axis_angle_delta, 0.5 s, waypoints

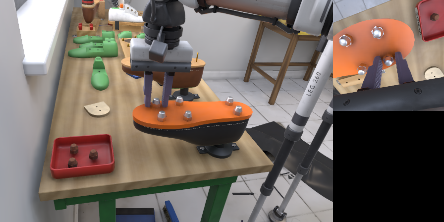R 729 -195 129, 0 0 -100, 91 -42 0, 25. Camera 998 188 395, -52 -67 -53, -82 56 10

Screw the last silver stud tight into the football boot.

position: 0.0 0.0 0.0; rotation: 0.01 0.00 -1.00 9.0; gripper: 0.7
